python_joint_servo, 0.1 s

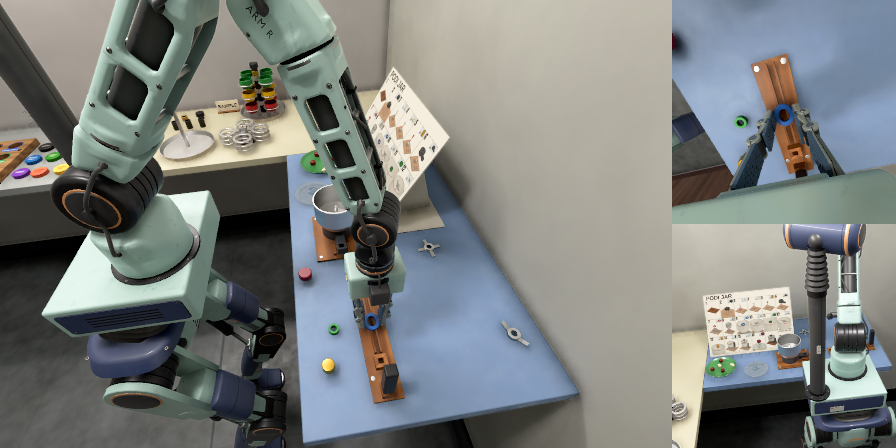R joints 9 36 -5 124 8 19 -112, 408 -93 834, 0 0 -100, 100 0 0, 30. Torso joints 387. Base. Camera 320 -415 1435, 6 71 -70, 99 -14 -5
arm.servo_j([0.165, 0.631, -0.086, 2.173, 0.147, 0.340, -1.948])
arm.gripper.move(0.030)
torso.move(0.387)
base.move(0.000, 0.000, 0.000)

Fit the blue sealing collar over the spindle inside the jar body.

arm.servo_j([0.158, 0.601, -0.092, 2.178, 0.141, 0.365, -1.940])
